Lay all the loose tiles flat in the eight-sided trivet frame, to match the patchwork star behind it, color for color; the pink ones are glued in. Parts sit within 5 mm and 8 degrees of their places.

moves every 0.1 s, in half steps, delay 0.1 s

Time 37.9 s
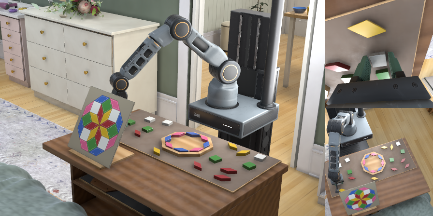C520 R458705735500600500429500571036e515601763

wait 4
R498504500
hold
hold
R498482500
R502462498
R516456486
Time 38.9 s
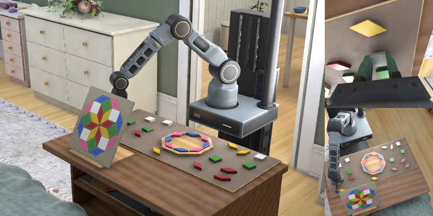C520 R459701735500600500429500571035e517599763

R534466472
R554482456500498498500
R569494444
R576502439500498500500
R578502439500498500500
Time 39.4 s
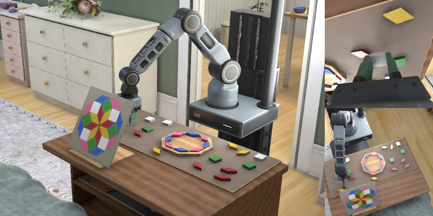C520 R474696723500600500428500570035e527592759

R576502441
R576502439498498498500
R576504439
R578502439500498498500
R578502439500498498500
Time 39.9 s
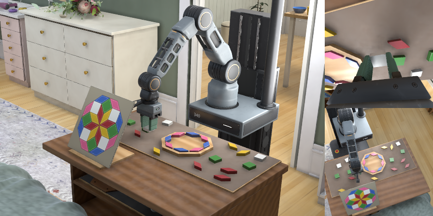C520 R496696707500600500427500569035e537589753

R576502441
R569508446498498500500
R558514453
R540516467
R527516479
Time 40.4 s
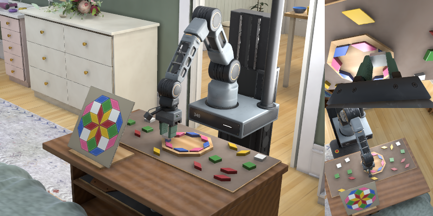C520 R513698694500600500426500568035e544589747

R511510491
hold
hold
hold
R498502502500498500500
hold
